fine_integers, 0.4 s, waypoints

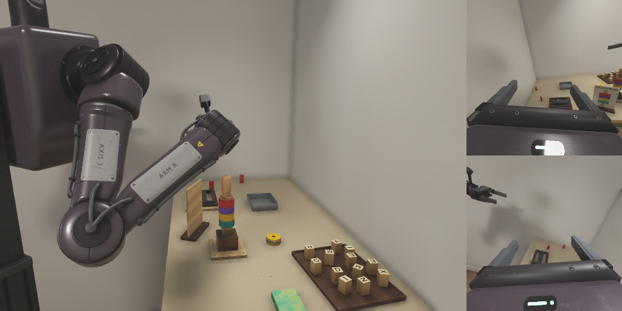R 374 -225 334, 73 68 -7, 67 -69 29, 110. L 452 216 354, 70 -71 -7, -70 -67 -24, 110. Base. Camera -379 -736 475, 85 47 -23, 48 -88 0
37431,-22508,33401,-18195,-10458,-19010,11000,45221,21579,35435,17938,-10205,18455,11000,0,0,0

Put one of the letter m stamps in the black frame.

37284,-22393,33476,-18189,-10475,-19035,11000,45082,21696,35472,17913,-10199,18479,11000,107,-713,227
